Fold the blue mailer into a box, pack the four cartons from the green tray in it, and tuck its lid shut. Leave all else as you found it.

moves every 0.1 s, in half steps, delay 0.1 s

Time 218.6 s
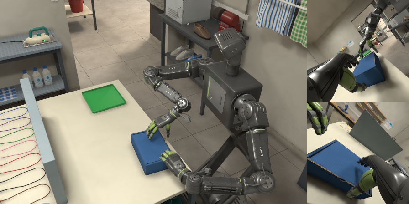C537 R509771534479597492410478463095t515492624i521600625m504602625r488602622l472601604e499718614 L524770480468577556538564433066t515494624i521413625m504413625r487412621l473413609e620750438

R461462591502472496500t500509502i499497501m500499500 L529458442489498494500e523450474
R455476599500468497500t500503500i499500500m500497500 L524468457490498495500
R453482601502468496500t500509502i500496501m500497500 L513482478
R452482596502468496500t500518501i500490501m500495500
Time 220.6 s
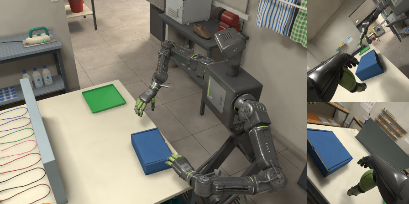C537 R492761570488598488431483430088t515496625i521598625m504598625r488599622l472599605e527709669 L529762467471582550542558430066t515494624i521413625m504413625r487412621l473413609e624742434

hold
hold
hold
hold
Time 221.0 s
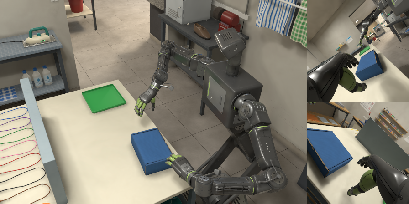C537 R492761570488598488431483430088t515496625i521598625m504598625r488599622l472599605e527709669 L529762467471582550542558430066t515494624i521413625m504413625r487412621l473413609e624742434

hold
hold
hold
hold
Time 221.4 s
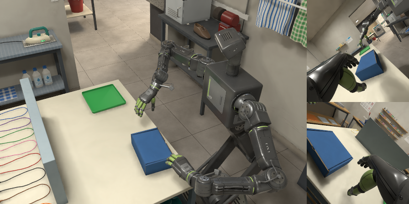C537 R492761570488598488431483430088t515496625i521598625m504598625r488599622l472599605e527709669 L529762467471582550542558430066t515494624i521413625m504413625r487412621l473413609e624742434

done
